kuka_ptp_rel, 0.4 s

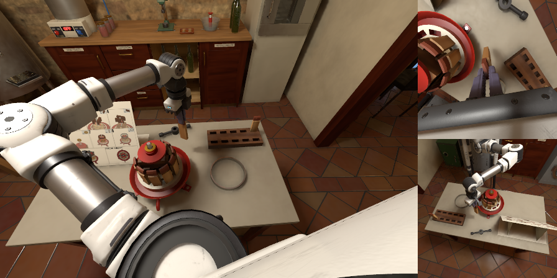R joints -43 105 92 103 75 84 -105, 732 -77 232, 0 -1 -100, 72 -69 0, 8. Torso joints 688. Base. Camera 242 -25 694, 60 -21 -77, -33 -95 0

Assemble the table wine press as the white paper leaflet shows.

PTP_REL {A1 -11.62, A2 2.46, A3 2.18, A4 -0.34, A5 -2.15, A6 -2.87, A7 -26.19}
GRIP(0.0)
